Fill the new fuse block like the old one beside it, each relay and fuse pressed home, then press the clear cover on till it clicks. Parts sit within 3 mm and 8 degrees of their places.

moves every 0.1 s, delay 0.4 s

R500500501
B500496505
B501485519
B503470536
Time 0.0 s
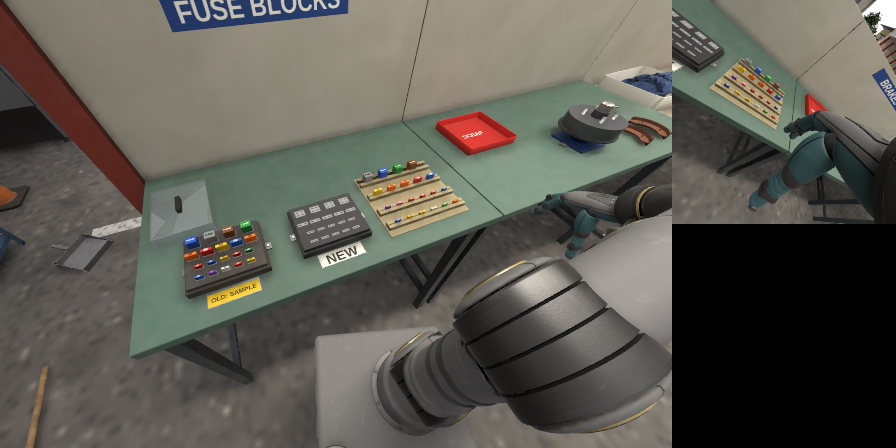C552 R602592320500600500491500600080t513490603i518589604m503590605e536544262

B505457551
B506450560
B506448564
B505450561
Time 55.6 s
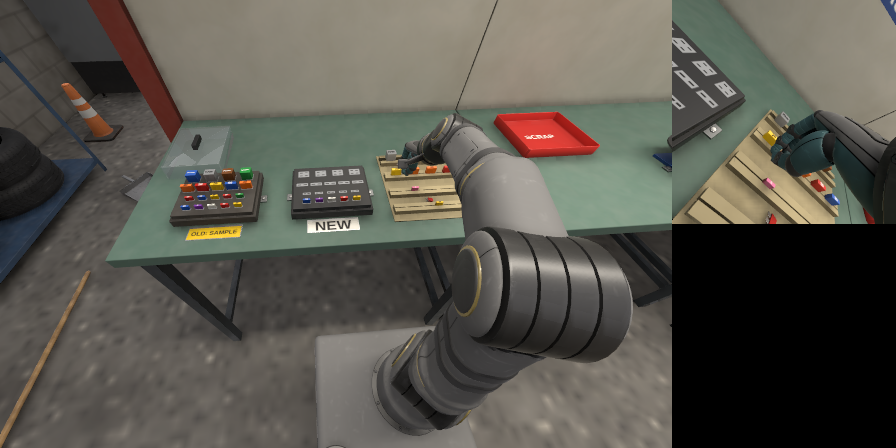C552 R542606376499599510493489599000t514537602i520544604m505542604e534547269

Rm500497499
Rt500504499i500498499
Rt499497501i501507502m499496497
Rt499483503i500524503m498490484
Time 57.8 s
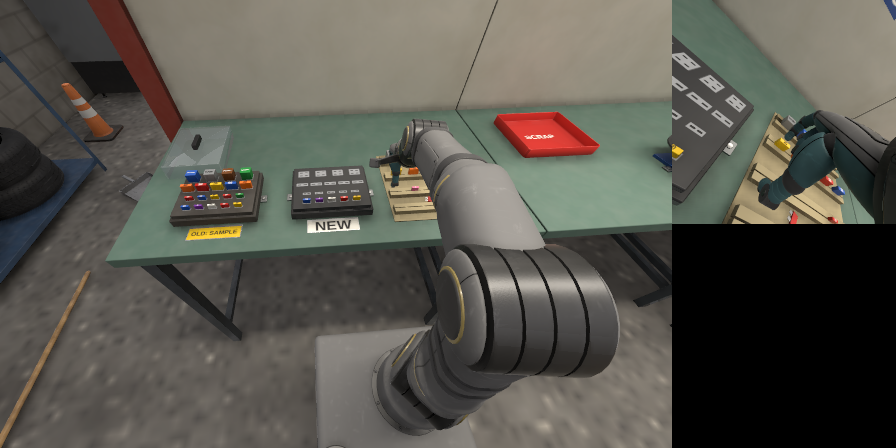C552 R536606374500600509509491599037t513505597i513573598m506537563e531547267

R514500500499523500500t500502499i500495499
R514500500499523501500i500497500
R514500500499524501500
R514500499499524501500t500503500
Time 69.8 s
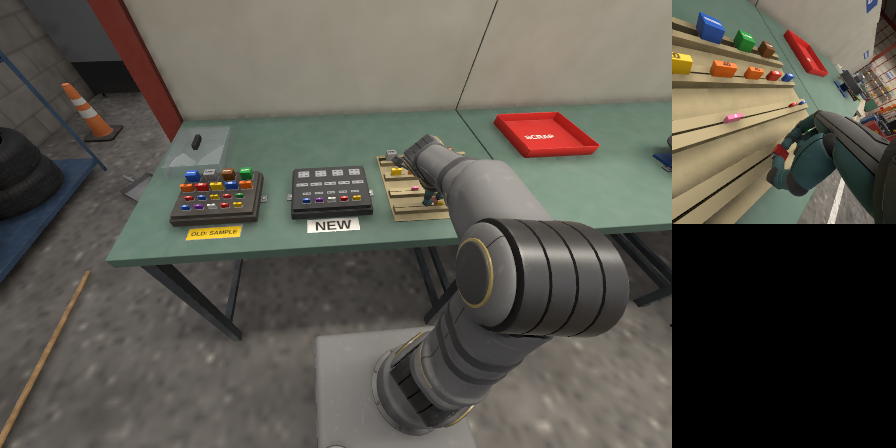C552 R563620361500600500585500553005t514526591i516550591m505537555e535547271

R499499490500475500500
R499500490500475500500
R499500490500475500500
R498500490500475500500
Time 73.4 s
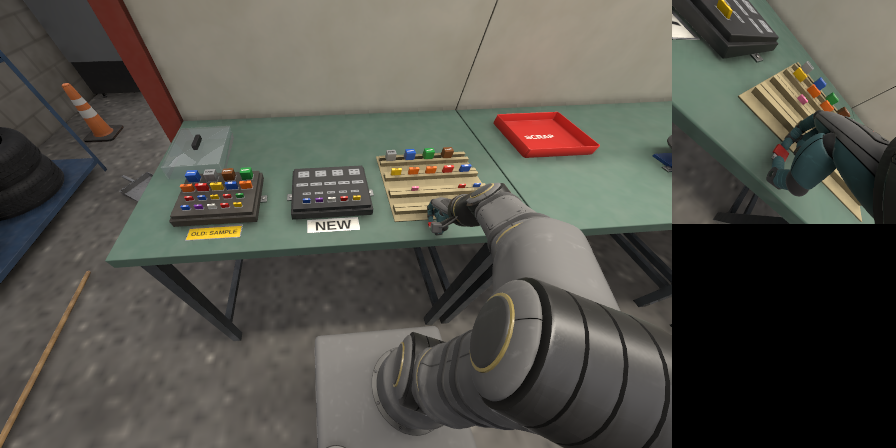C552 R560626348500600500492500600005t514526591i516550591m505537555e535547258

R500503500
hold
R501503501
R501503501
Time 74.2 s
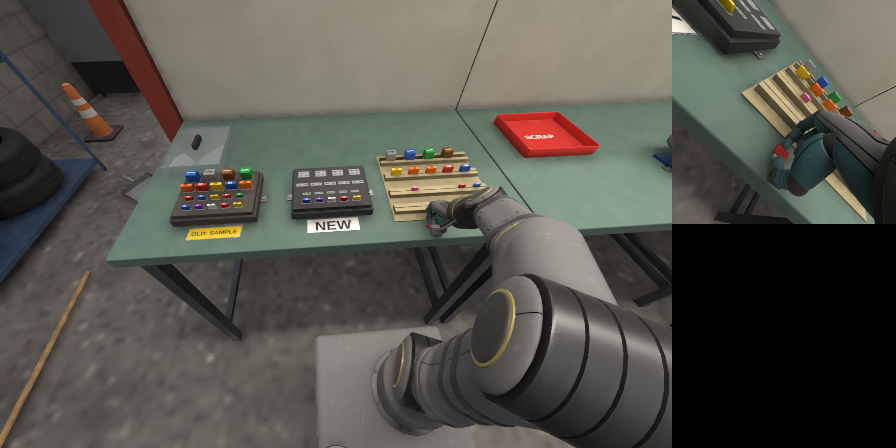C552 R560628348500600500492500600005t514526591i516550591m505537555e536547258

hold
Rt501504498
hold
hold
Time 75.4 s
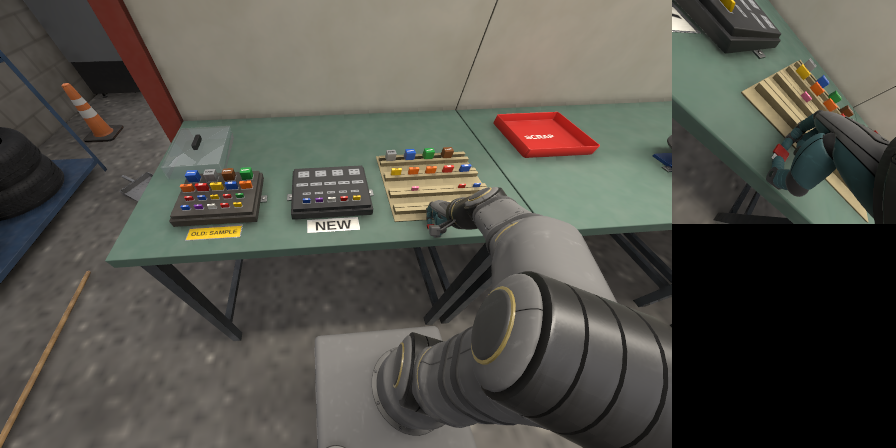C552 R560629348500600500492500600005t515526591i515549591m505537555e536547259

hold
Rt500498500
R500500500
Ri499501500
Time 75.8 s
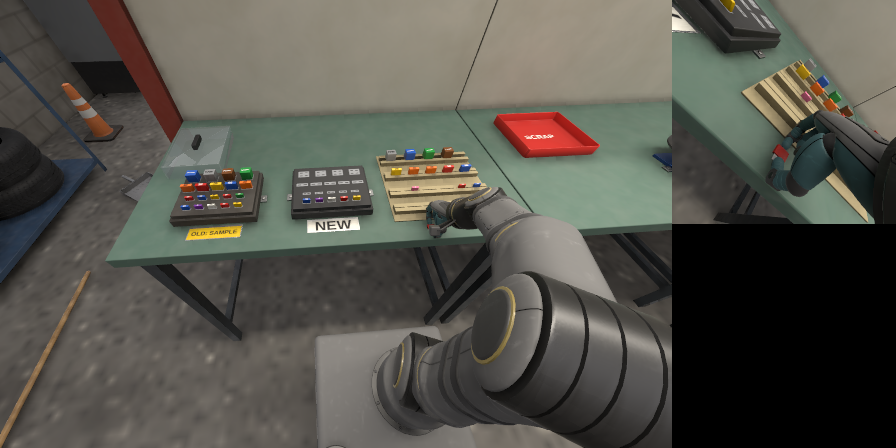C552 R560629348500600500492500600008t515524591i515551591m505537555e536547259

hold
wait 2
R501493501
R501485501i501499500
R501480501t500501500i500501500m500500502
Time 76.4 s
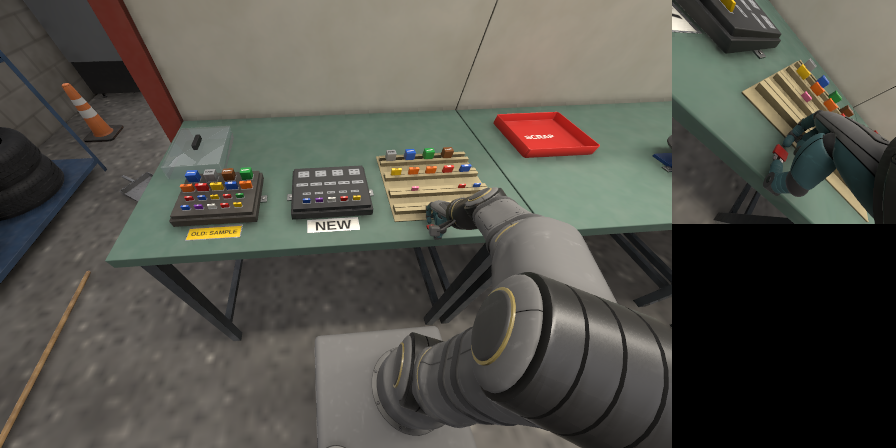C552 R560629348500600500492500600013t515521591i515556591m505537555e536547259

R500478500m500499504
R500478500m500500505
R500479500i500501501m500500505
R500485501
R501492501
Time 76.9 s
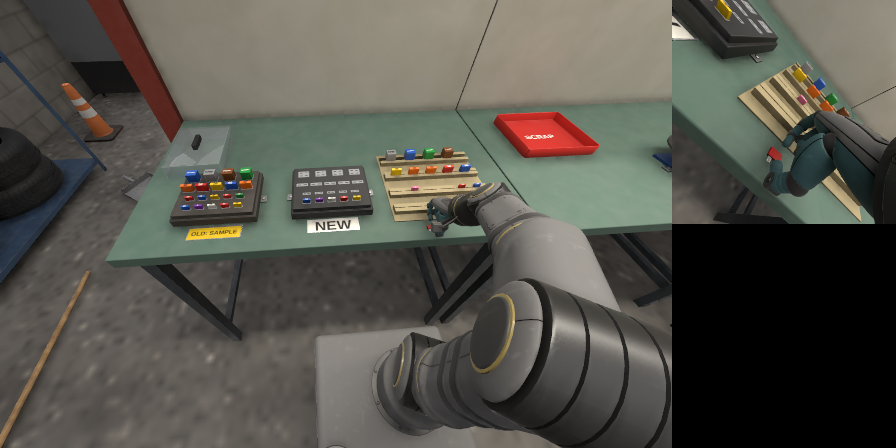C552 R560625348500600500492500600013t515521591i515555591m505537555e535547257

hold
hold
hold
R500498501500508500500t499497500i499503500
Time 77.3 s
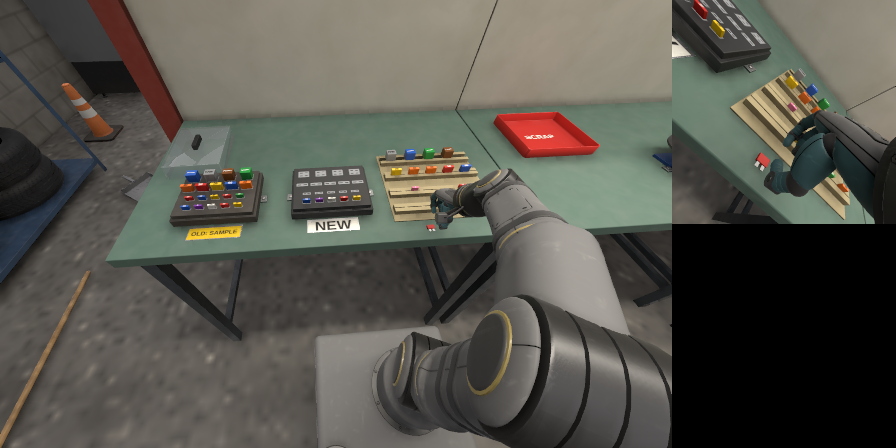C552 R560618348500600500492500600013t514522591i515557592m505537562e534547255

R500497501500516500500
R500495500500522500500m500500501
R500495500500523500500
R500495501500523500500
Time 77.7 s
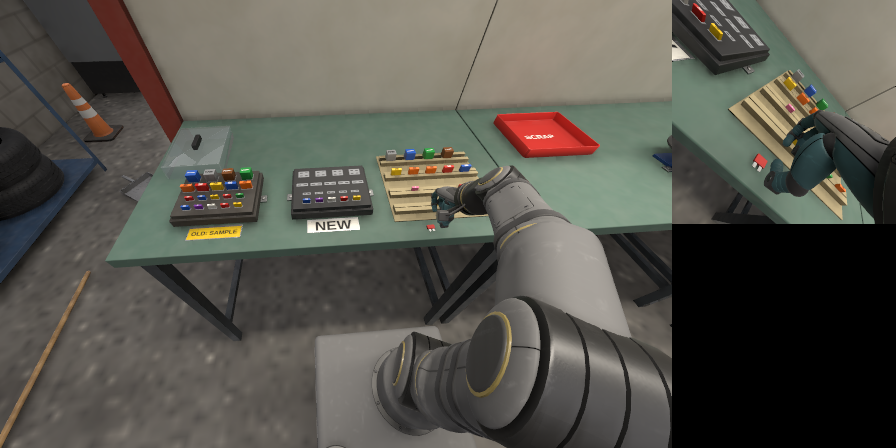C552 R560617348500600500492500600013t514522591i515557592m505537562e533547254

R500495501500524500500
R500495501500524500500
R500495500500524500500
R500495500500524500500
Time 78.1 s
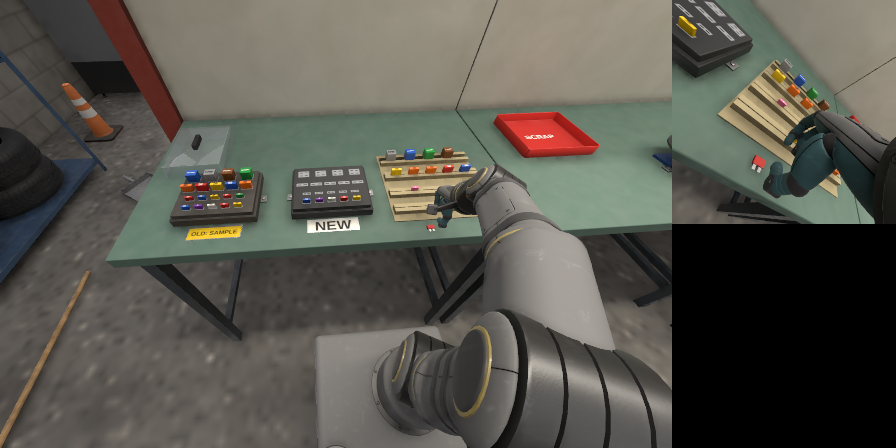C552 R560616348500600500517500599017t514519591i514560592m505537563e529548252

R500495501500524500500
R500495501500524500500
R500494501500524500500
R500494501500524500500
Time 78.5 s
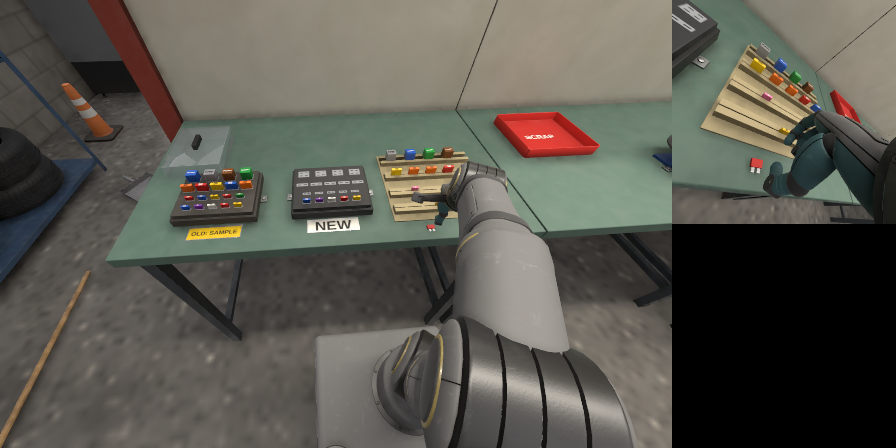C552 R560614348500600500543500590017t514519591i514560592m505537563e522549252

R501495501500524500500
R501495501500524500500
R501495500500524500500e487503514
R500494500500524500500
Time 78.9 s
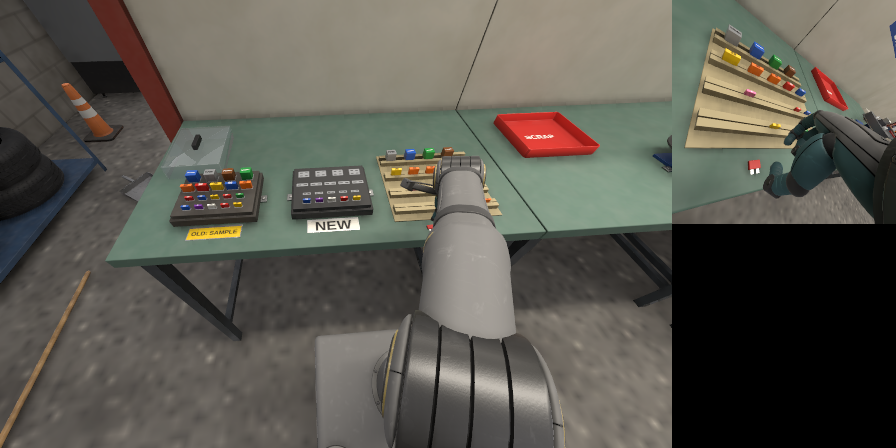C552 R560612348500600500566500575017t514519591i514560592m505537563e517550255

R500494500499524500500
R500495501499524500500
R500495501500524500500
R501495501500523500500
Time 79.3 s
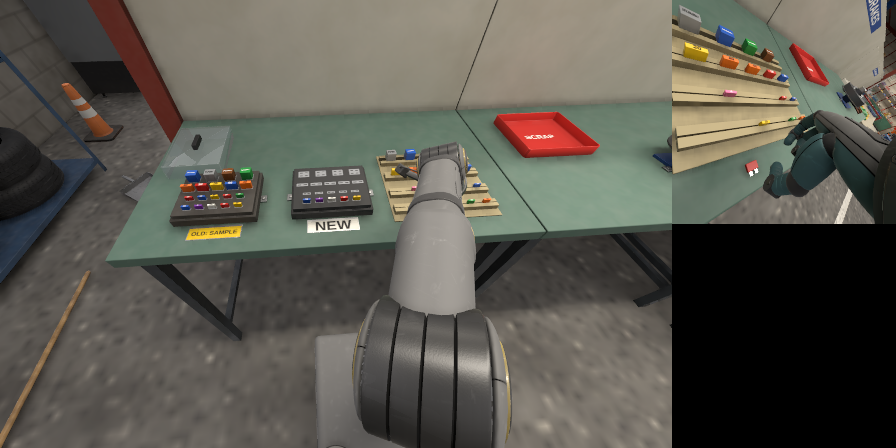C552 R560611348500600500584500554017t514519591i514560592m505537563e513551259

R500495500500522500500
R501496500500516500500
hold
hold
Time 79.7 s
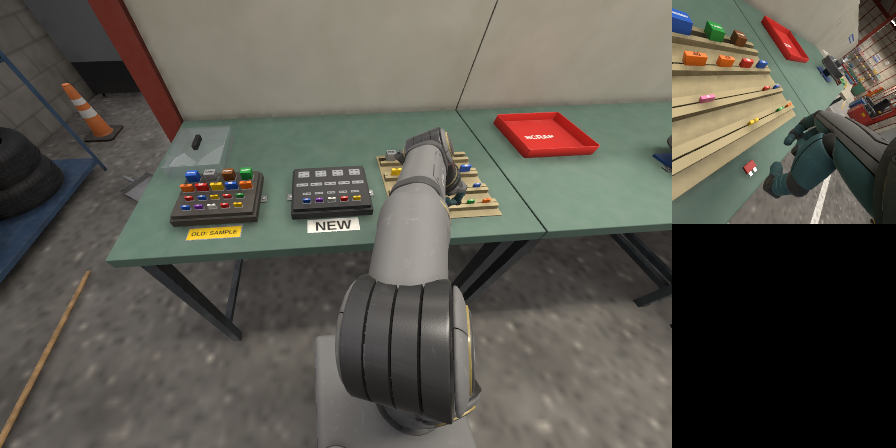C552 R560609348500600500595500531017t514519591i514560592m505537563e512551263

hold
hold
R500511501
R500522501
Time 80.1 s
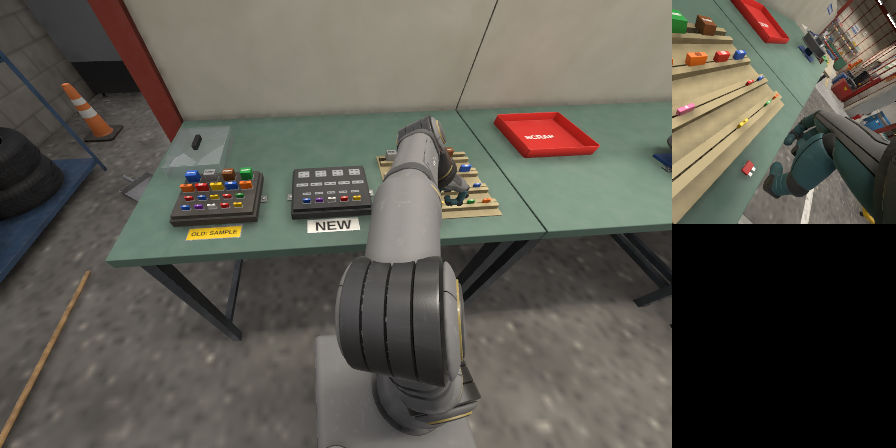C552 R560608347500600500599500511017t514519591i514560592m505537563e512551267

R500530501
R501532500
R501532500
R501531500
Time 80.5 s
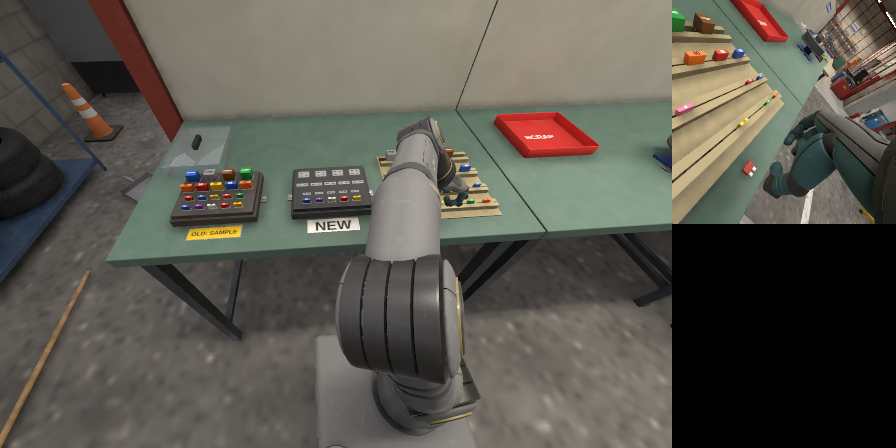C552 R560611348500600500599500511017t514519591i514560592m505537563e512551268

R501522500
hold
hold
hold
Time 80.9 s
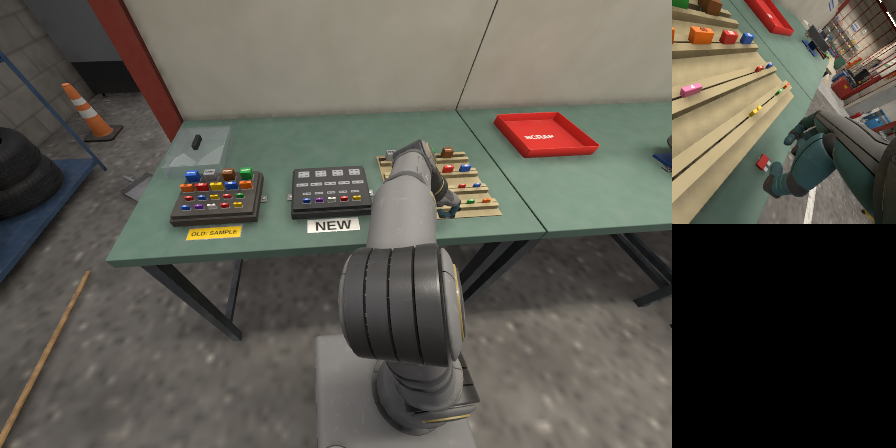C552 R560620347500600500599500511017t514519591i514560592m505537563e512551270

R500500501
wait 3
R500504500
R500508500
R500510500
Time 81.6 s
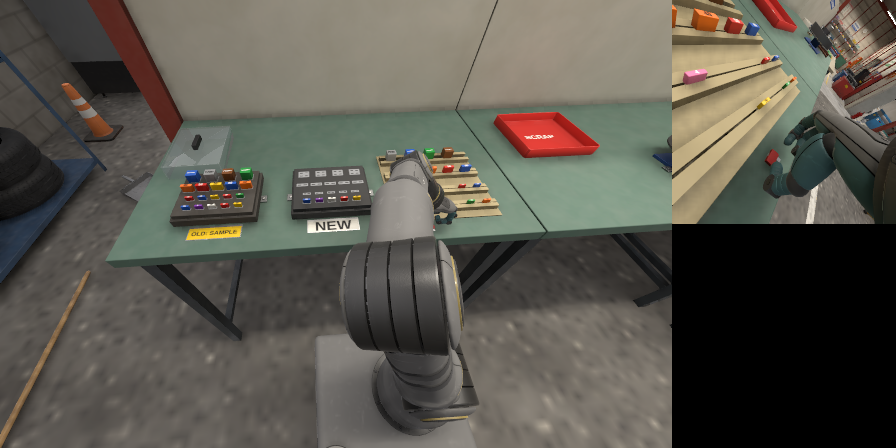C552 R560625347500600500599500511017t514519591i514560592m505537563e513551271

R500510501
hold
hold
R501501500
hold
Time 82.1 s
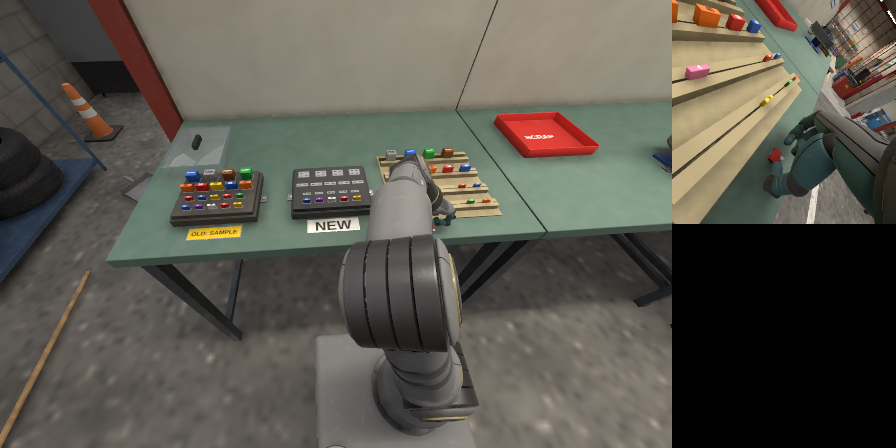C552 R560627347500600500599500511017t514519591i514560592m505537563e512551272

hold
hold
hold
R500501501
R500502501
